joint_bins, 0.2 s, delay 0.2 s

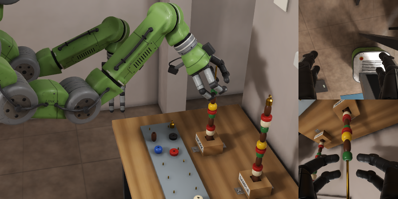R joints -27 22 34 73 110 120 84, 667 -34 204, 61 -22 -76, 35 94 0, 32, tips 18 -24 130, 18 24 131, -18 24 130, -18 -23 130. L joints 14 -35 62 85 57 -145 131, 383 271 4, 0 0 -100, -5 -100 0, 126, tips 18 74 147, 18 -74 147, -18 -74 147, -18 74 147. Torso joints 604. Base. Camera 384 -1052 843, 7 84 -54, 100 -8 0

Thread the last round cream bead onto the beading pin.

120 111 138 141 115 141 122 66 128 128 128 128 128 128 128 128 128 128 128 128 128 128 128 128 128 128 128 255 128 128 128 128 128 128 128 128 128 128 128 128 128 128 128 128
